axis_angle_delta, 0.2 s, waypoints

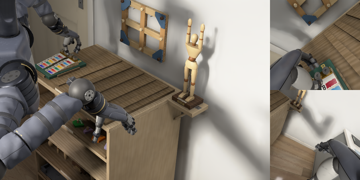R 340 -359 257, 0 0 -100, 94 34 0, 96, tips 15 -12 123, 21 106 124, 4 106 125, -13 107 122, -28 104 102. L 312 534 95, 0 0 -100, -88 -48 0, 31, tips 15 -24 124, 23 -70 126, 6 -70 125, -10 -40 66, -21 -39 59. Base. Camera 126 -1454 1109, 21 82 -53, 97 -23 4

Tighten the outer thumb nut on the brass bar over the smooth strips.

right position: 0.1 0.0 0.0; rotation: 0.66 0.74 0.15 0.1
left position: 0.9 -1.5 0.0; rotation: 0.00 0.00 1.00 7.0; gripper: 3.1; thumb: 0.1 0.0 0.0; index: 0.0 -0.1 0.0; middle: 0.0 0.0 0.0; ring: 0.0 0.0 0.0; little: 0.0 0.0 0.0
base: 0.0 0.0 0.0
